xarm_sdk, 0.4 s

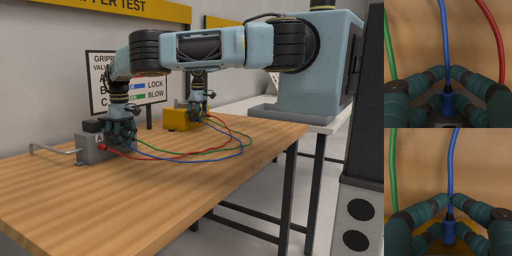R 579 -215 61, -1 0 -100, -6 100 0, 0, tips 19 -5 132, 19 11 131, -19 14 130, -19 -12 130. L 580 227 62, -1 0 -100, 2 100 0, 1, tips 19 8 132, 19 -9 132, -19 -12 130, -19 13 130. Base. Camera -141 835 342, 56 -79 -25, -81 -58 0
right.set_servo_cartesian([578.6, -214.7, 61.4, 179.8, -0.3, -176.7])
right.set_gripper_position(0)
right.move_thumb(18.5, -5.3, 131.9)
right.move_index(18.6, 10.9, 131.4)
right.move_middle(-18.6, 13.6, 130.4)
right.move_ring(-18.6, -11.8, 129.8)
left.set_servo_cartesian([579.6, 226.7, 62.0, -179.8, -0.3, 179.1])
left.set_gripper_position(9)
left.move_thumb(18.7, 8.2, 131.9)
left.move_index(18.6, -9.2, 131.5)
left.move_middle(-18.6, -12.3, 130.1)
left.move_ring(-18.6, 12.9, 130.0)
base.move(0.0, 0.0, 0.0)

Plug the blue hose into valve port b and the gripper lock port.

right.set_servo_cartesian([590.7, -215.1, 61.5, 179.8, 0.2, -176.7])
right.move_thumb(18.2, 26.8, 107.4)
right.move_index(18.6, -33.5, 95.1)
right.move_middle(-18.6, -28.5, 98.5)
right.move_ring(-18.6, 28.6, 98.5)
left.set_servo_cartesian([589.6, 227.4, 61.2, -179.9, -0.1, 179.2])
left.set_gripper_position(0)
left.move_thumb(18.4, -24.3, 108.4)
left.move_index(18.6, 34.5, 94.7)
left.move_middle(-18.6, 28.8, 98.4)
left.move_ring(-18.6, -27.9, 98.8)
base.move(0.3, 0.0, 0.0)
